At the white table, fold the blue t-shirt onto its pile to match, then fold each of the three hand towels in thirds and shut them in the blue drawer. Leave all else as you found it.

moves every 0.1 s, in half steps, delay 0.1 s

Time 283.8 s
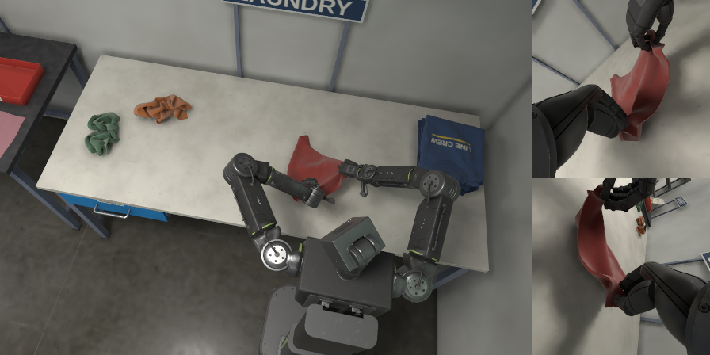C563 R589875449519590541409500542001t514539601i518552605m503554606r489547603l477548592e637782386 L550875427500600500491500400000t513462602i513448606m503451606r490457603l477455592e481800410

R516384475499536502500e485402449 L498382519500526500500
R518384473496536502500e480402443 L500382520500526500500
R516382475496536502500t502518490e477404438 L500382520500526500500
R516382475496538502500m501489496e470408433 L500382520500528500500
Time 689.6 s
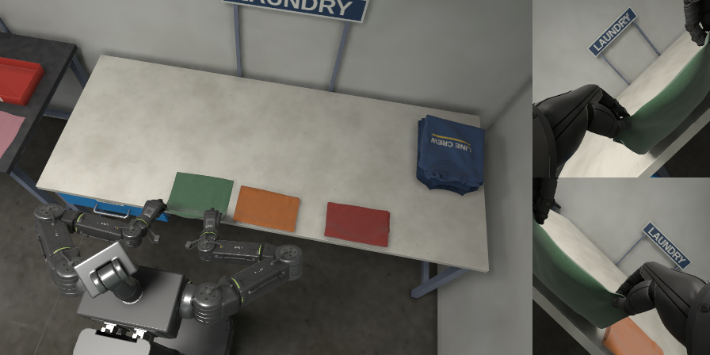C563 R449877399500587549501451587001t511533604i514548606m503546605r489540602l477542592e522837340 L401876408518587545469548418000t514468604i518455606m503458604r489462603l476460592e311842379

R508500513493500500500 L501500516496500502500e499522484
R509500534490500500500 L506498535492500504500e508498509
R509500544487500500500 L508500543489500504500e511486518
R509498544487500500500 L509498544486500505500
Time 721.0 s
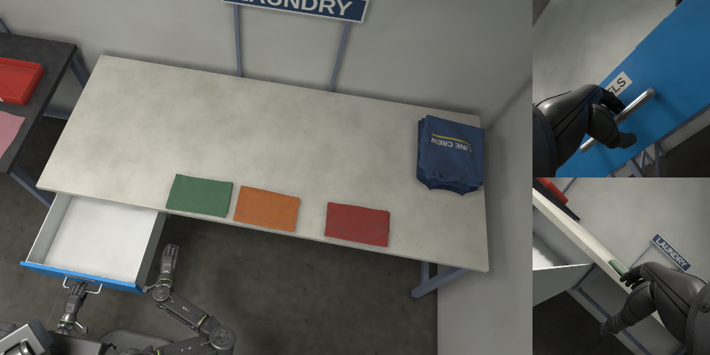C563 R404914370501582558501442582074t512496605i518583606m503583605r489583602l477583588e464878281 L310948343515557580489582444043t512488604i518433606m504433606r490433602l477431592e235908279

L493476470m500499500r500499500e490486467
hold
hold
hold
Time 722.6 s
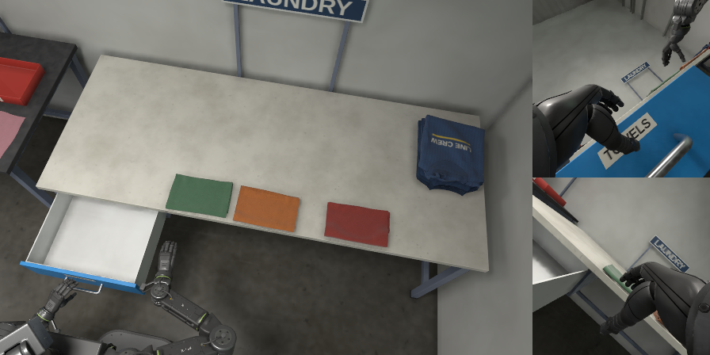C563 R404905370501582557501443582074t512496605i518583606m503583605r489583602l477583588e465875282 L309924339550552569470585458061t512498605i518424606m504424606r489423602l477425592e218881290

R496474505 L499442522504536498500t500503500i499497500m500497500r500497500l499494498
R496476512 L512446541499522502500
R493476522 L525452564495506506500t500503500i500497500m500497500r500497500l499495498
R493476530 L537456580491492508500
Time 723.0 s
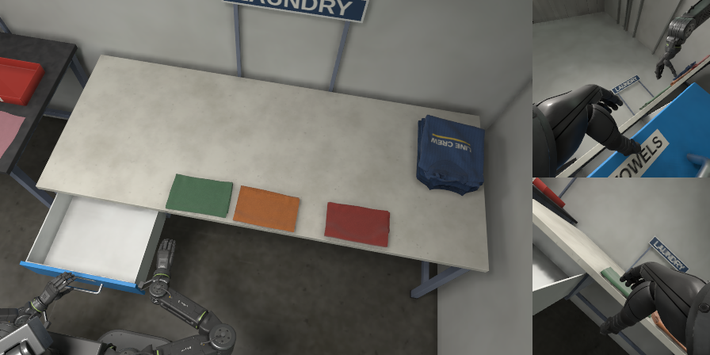C563 R403902372501582558501442582074t512496605i518583606m503583605r489583602l477583588e465874284 L309915344561552560463586464068t512501604i517420606m504420606r489420602l477420590e216867297

R492476534 L541456586490488510500t500503500i500498500m500497500r500497500l500498499
R492474537 L543456587490486510500
R492474537 L545456586490486510500t500503500i500497500m500497500r500497500l500497499
R491474536e489490534 L545456586490486510500
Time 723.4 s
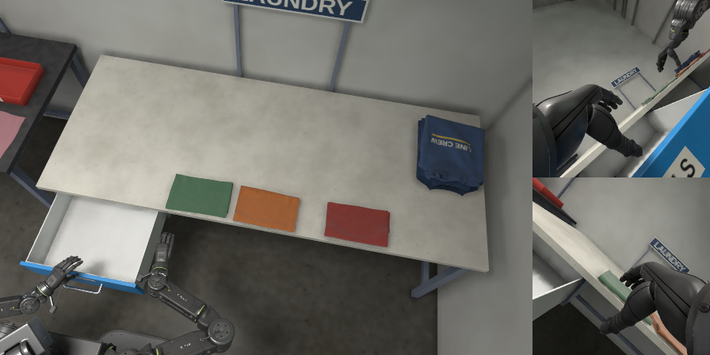C563 R402898378501582557501443582074t512496605i518583606m503583605r489583602l477583588e463874288 L315909358554558560461581457074t512504604i518417606m503417606r489417603l477418589e217871299

R491476536t501499500i499501500m500502500r500502500l500501500 L547456587488486509500m500498500r500498500
R490482540497500500500 L549460589486484509500
R489486544496500499500t500498500i500502500m500502500r500502500l500502499 L549466591484484511500t501501500i500499500m500498500r500498500l500499499
R486490549493500500500l500502499 L549472591480484513500
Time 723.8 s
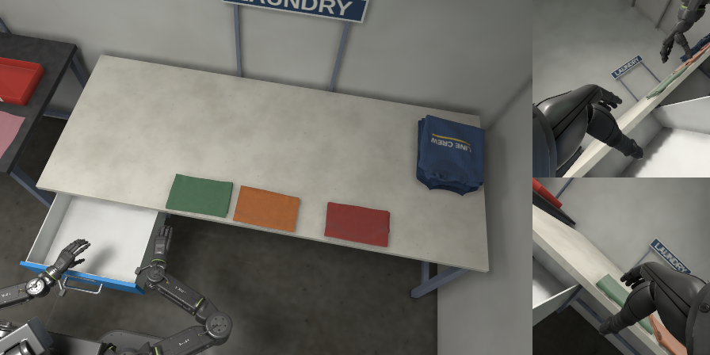C563 R400894385501583556501444583078t513494605i517585606m503584605r489585603l477583588e461873296 L323902375545566560462575446079t512507604i518415606m503415606r489414603l477415587e224884308

R485492551493500500500t500498500i500502500m500502500r500502500l500502499 L551474593479484514500t500502499i500498499l500498499
R485492551492500501500 L551476593478484513500t500501500m500499500e574516605
R486492549492500501500t500498499i500502499m500502500r500502500l500502499 L551476593479484514500t500502499i500497499m500498499r500499500
R486492549492500501500 L551476593479482514500t500501500
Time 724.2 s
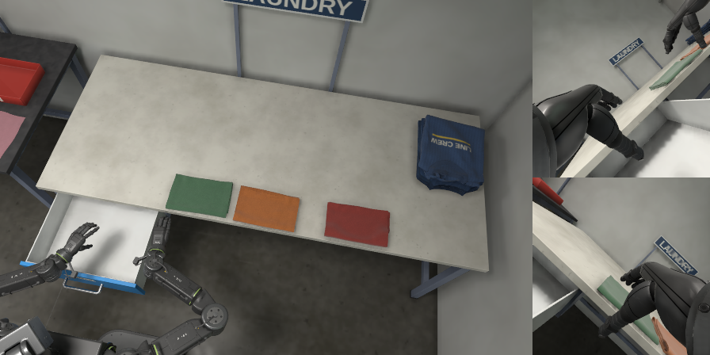C563 R398894392501585553501447585080t513493604i518585606m503586605r489587603l477585587e457873301 L329899388537574556462567436081t513508604i518416606m503413606r489413603l477413586e232887320

R486492549493500500500t500498499i500503499m500502500r501502500 L551474593479482514500t500502500i500496499m500498500r500498500l500499500
R485492551493500500500i500504499e472486544 L549474594478482513500
R483492550493500500500t500499500 L549476594479484512500
R483492550493500500500t500498500i500503499m501502500r500501500l500501499 L549476594480484513500t500501500i500498500m500499500r500499500
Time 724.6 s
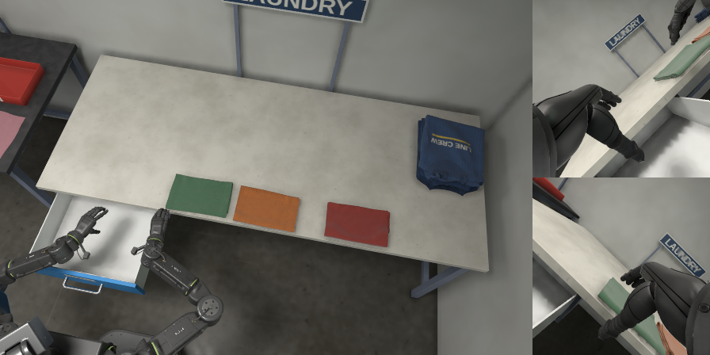C563 R395893400501587549501451587081t512491603i518587605m503588605r490589603l477587586e453872308 L336895403526583550465556425081t513510603i518412605m503411605r489411603l477414587e245887335

R485492546494500501500 L547476590480484513500
R490494533m500501500 L535482564486488509500e575474551
R494496518497500500500 L522490534
hold
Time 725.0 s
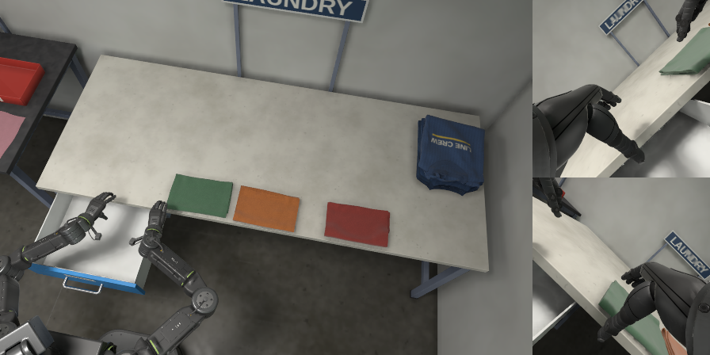C563 R393892408501589546502454589081t512489603i518589604m503590605r490590602l477585587e448870314 L342892417518589543468546417081t513511603i518412605m503410605r489410602l477414587e259884346

hold
hold
hold
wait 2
B500496500
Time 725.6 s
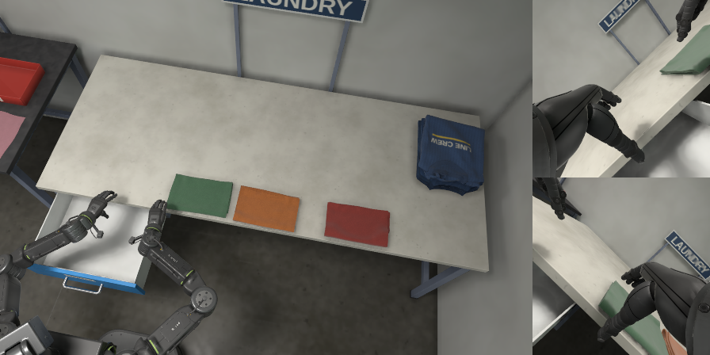C563 R393892408501589545501455589081t512489603i518589604m503590605r490590602l477585587e448869315 L343892418517589542468545417081t513511603i518412605m503410605r489410602l477414587e261882348

B500489500
B500480500
B500471500
B500463500
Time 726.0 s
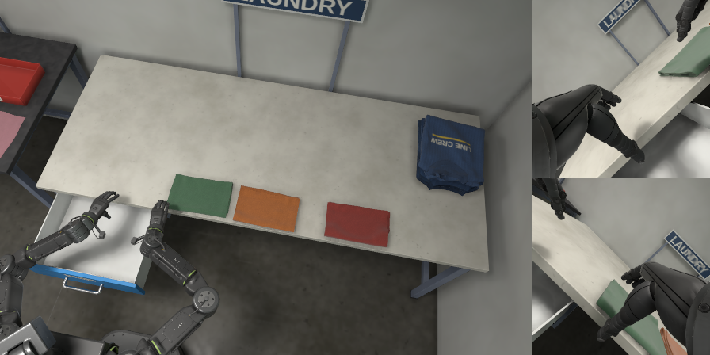C563 R396892407502589545501455589081t512489603i518589604m503590605r490590602l477585587e452869314 L346892417517589542468546417081t513511603i518412605m503410605r489410602l477414587e265883347

B500456500
B500450500
B500444501
B500438501
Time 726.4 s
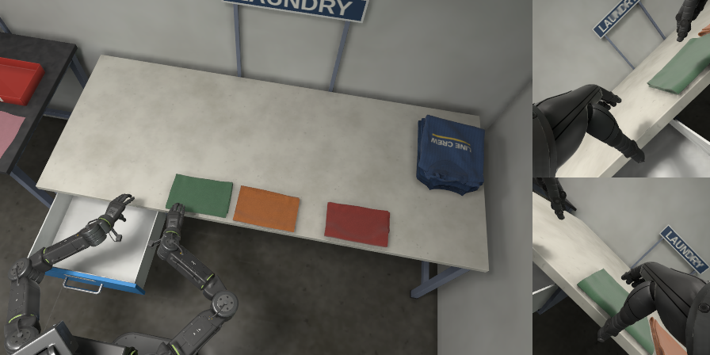C563 R414892404501589545501455589081t512489603i518589604m503590605r490590602l477585587e469869311 L364892414517589542468546417081t513511603i518412605m503410605r489410602l477414587e283883344

B501433500
B501430500
B500428500
B500426500
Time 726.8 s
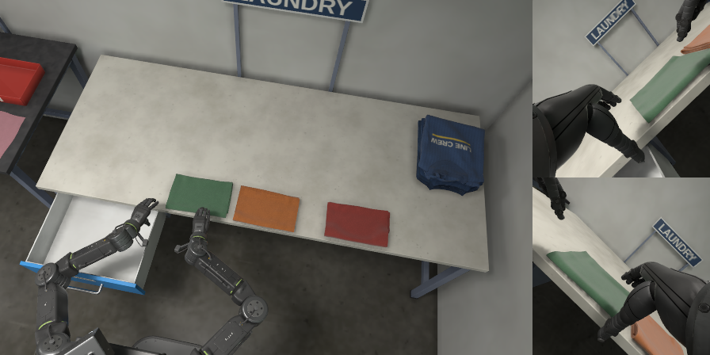C563 R441892399501589545501455589081t512489603i518589604m503590605r490590602l477585587e496869306 L390892409517589542468545417081t513511603i518412605m503410605r489410602l477414587e309883339

B500426500
B500426501
B500428501
B501430500
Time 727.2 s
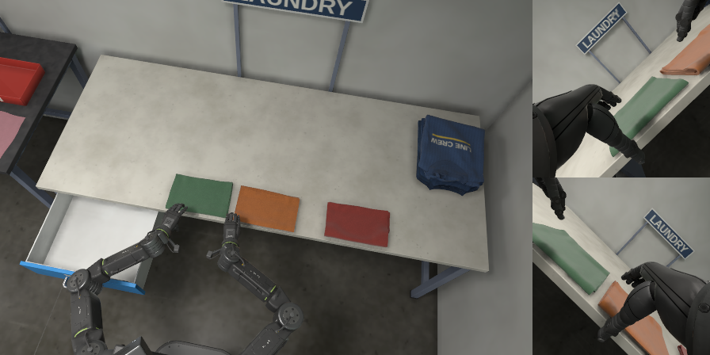C563 R471892393501589545501455589081t512489603i518589604m503590605r490590602l477585587e526869301 L421892403517589542468545417081t513511603i518412605m503410605r489410602l477414587e339883333

B500434500
B500438500
B500443500
B500449500
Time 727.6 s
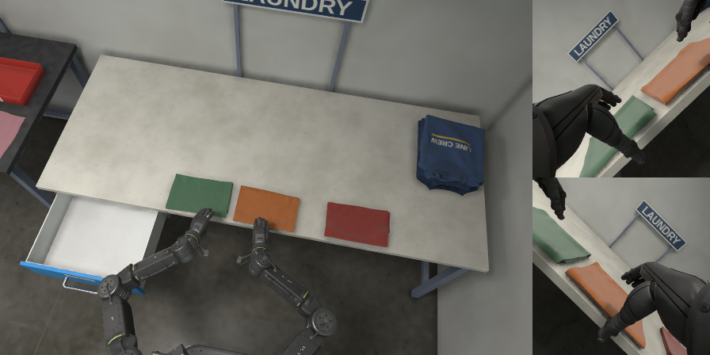C563 R498892388501589545501455589081t512489603i518589604m503590605r490590602l477585587e553869295 L448892398516589542468545417081t513511603i518412605m503410605r489410602l477414587e367883327

B500456500
L496498499500500500500 B500464500
B500472500
B500480500
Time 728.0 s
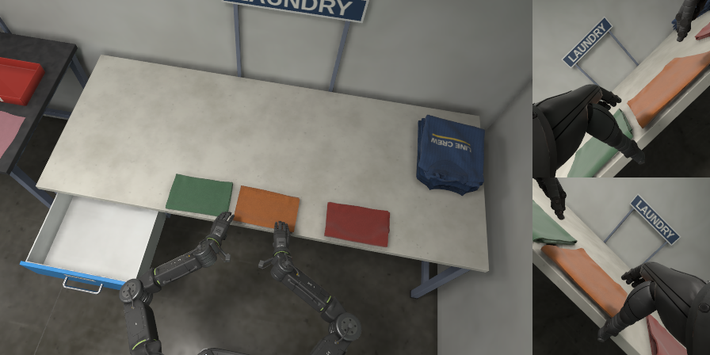C563 R519892384501589545501455589081t512489603i518589604m503590605r490590602l477585587e574869292 L468892394516589542468545417081t513511603i518412605m503410605r489410602l477414587e388882323

B500488500
hold
hold
hold
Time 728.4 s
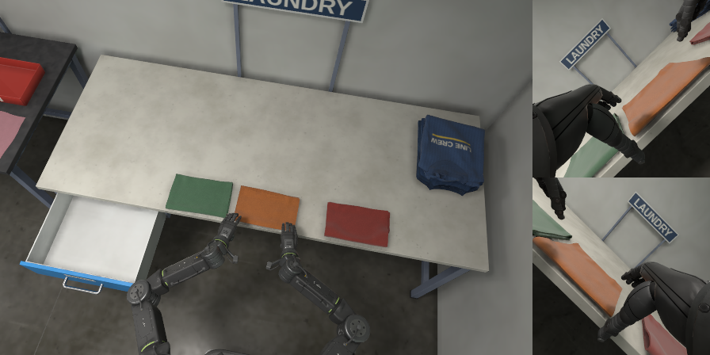C563 R523892383501589545501455589081t512489603i518589604m503590605r490590602l477585587e577869291 L472892393516589542468545417081t513511603i518412605m503410605r489410602l477414587e391882323

hold
hold
R509514512t500501500 L504514511
R514530525 L505530526i500499500m500501500
